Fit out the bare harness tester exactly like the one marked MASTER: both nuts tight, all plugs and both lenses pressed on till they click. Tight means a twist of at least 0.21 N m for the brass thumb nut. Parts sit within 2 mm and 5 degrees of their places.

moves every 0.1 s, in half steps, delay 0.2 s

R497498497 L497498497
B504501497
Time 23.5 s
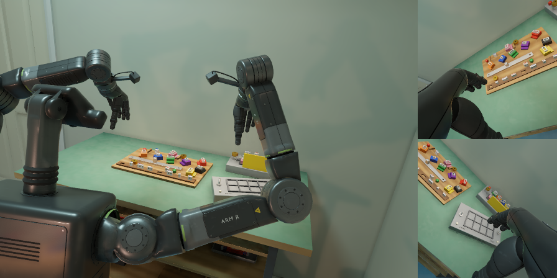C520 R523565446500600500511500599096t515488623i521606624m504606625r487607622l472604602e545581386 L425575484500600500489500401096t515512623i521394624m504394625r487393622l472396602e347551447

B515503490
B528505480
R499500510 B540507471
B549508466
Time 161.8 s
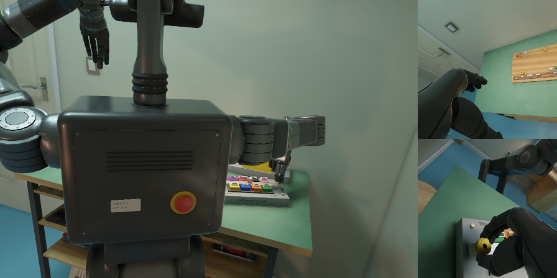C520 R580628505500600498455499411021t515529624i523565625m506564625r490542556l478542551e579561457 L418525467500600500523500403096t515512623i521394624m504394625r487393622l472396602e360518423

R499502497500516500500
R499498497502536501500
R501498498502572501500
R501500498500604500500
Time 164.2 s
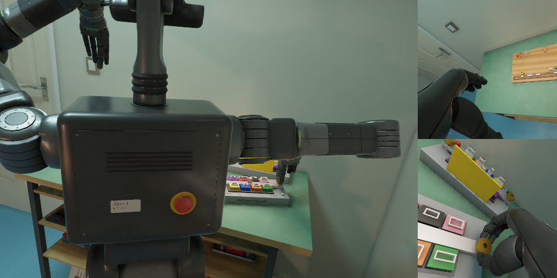C520 R580629504499600501526499596020t514529624i524565625m506564625r490542556l478542551e604550413 L418525467500600500523500403096t515512623i521394624m504394625r487393622l472396602e360518423

R498498499499624497500t505518495m500495499
R498498499499628497500
R498500499498628499500e448534598
R496500501498630499500
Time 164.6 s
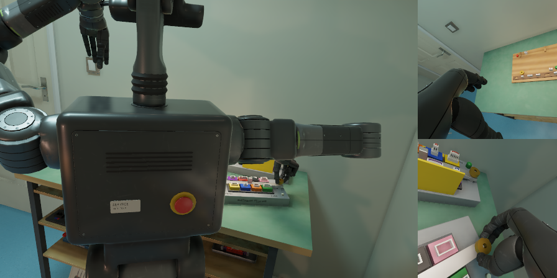C520 R580629504500600502584499554021t515529624i524565625m506564625r490542556l478542551e600556427 L418525467500600500523500403096t515512623i521394624m504394625r487393622l472396602e360518423

R497498501498630499500t504518494i498488496m500497499
R497500501498624499500t503514496i499491497m500498499
R498500499497596501500t502505499i500496499m500499500
R496498499497566501500t501500500i500501500m500499500e472508530
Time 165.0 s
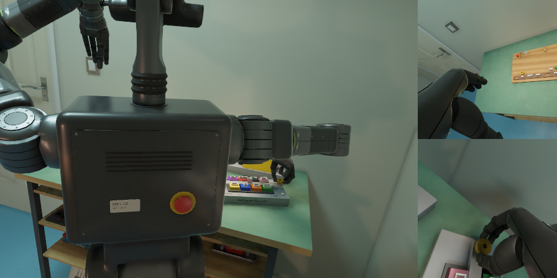C520 R580629504502600501595499470021t515528624i523564625m506563625r490542556l478542551e590563444 L418525467500600500523500403096t515512623i521394624m504394625r487393622l472396602e360518423

R498498499499534502500t501499500m500501500
Rt501498500i499502500m500502500
R496498499500502500500t501498500i500502500m500502500
Rt501497500i500504500m500503500
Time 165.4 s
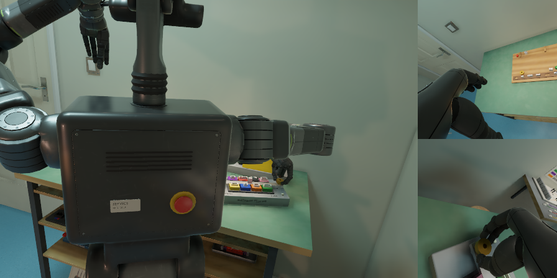C520 R580629504502600500569499428024t514526624i524566625m506565625r490542556l478542551e584565451 L418525467500600500523500403096t515512623i521394624m504394625r487393622l472396602e360518423

Rt501497500i500503500
R499498497499494502500i500501500m500503500r500500501l500500501
R501496498501478503500t501500500r500500503l500500503
R501496498501450503500t500501500r500499504l500499503
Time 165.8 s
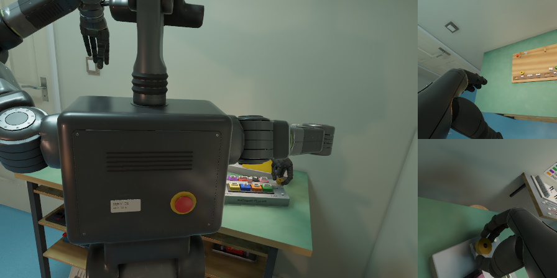C520 R580630504502600500568499427030t515523624i524569625m506568625r490542556l478542551e584565451 L418525467500600500523500403096t515512623i521394624m504394625r487393622l472396602e360518423

R501496498499414502500i500501500r500498507l501498505
R499496497500386500500r500499504l500499503
R497496497500374500500r500500504
R498496495500372500500r500500502l500500502
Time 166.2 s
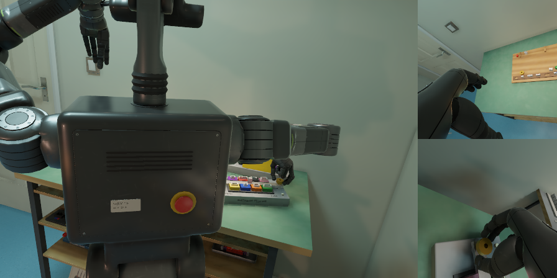C520 R580630505500600500588500453031t515523624i524569625m506570626r490541560l478541554e588564447 L418525467500600500523500403096t515512623i521394624m504394625r487393622l472396602e360518423

R499498496500372500500r500500502
R499498497502372501500r500500502
R499498497502372501500r500500502l500500501
R499496497500380500500r500499501
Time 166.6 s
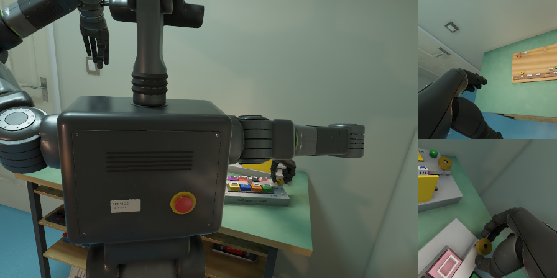C520 R580629504500600499593500537031t515524624i524570625m506570626r490541564l478540558e598558432 L418525467500600500523500403096t515512623i521394624m504394625r487393622l472396602e360518423

R501494498502398501500l500500501
R500496500501412503500
R500496500501422503500e508490471
R501496503501432503500l501499501
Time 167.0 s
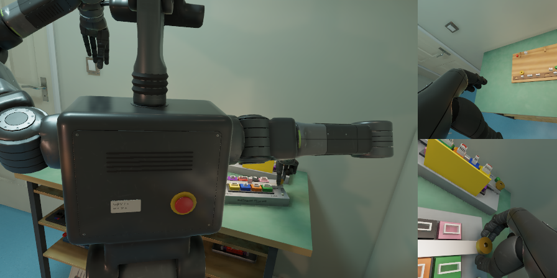C520 R580630504501600499537500593031t515524624i524570625m506570626r490540566l478540559e603551416 L418525467500600500523500403096t515512623i521394624m504394625r487393622l472396602e360518423

R501496503502440501500
R502498501500444500500
R500498500500444500500
R499498502500440500500
